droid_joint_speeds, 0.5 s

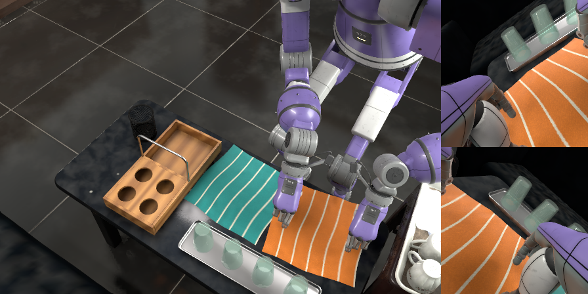R joints 28 -4 -35 97 -20 -55 19, 402 55 467, 0 0 -100, 95 32 -1, 28, tips 15 17 124, 15 77 125, 6 43 75, -10 40 66. L joints 20 46 -36 116 -13 -56 72, 357 229 467, 0 0 -100, -98 -18 0, 29, tips 15 -16 124, 15 -77 125, 6 -43 74, -10 -41 66. Torso joints 231. Base. Camera 958 252 1485, -49 -38 -79, -61 79 0

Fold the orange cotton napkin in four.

[0.01, 0.00, 0.01, -0.11, -0.01, 0.10, 0.03, 0.70, 0.000, 0.000, 0.000, 0.000, 0.000, 0.000, 0.000, 0.000, 0.000, 0.000, 0.000, 0.000, 0.01, -0.05, -0.01, -0.10, -0.04, 0.07, 0.01, 0.69, 0.000, 0.000, 0.000, 0.000, 0.000, 0.000, 0.000, 0.000, 0.000, 0.000, 0.000, 0.000, 0.000, 0.000, 0.000, 0.000]
